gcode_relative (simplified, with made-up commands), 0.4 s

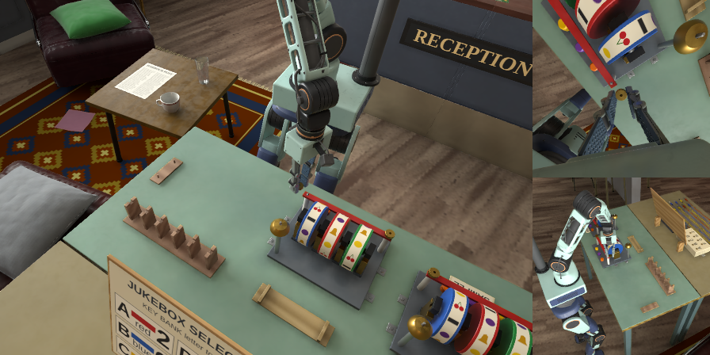R 353 110 135, 0 -1 -100, 93 -37 0, 23. Base. Camera 941 279 855, -59 -27 -76, -46 88 5

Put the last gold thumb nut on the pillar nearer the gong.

G91 G1 X-7.1 Y23.1 Z3.2 A-0.1 B-0.1 C14.8 S1.9
